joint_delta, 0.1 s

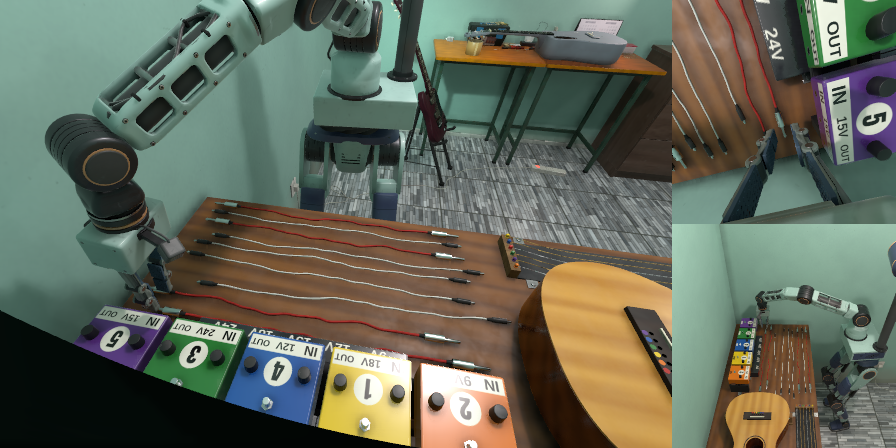R joints 9 66 -32 58 25 60 60, 624 -308 84, -2 -15 -99, 100 -9 0, 27. Torso joints 397. Base. Camera 908 25 545, -72 -6 -69, -9 100 1

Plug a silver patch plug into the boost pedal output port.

R503510506503504481497500 B500500500
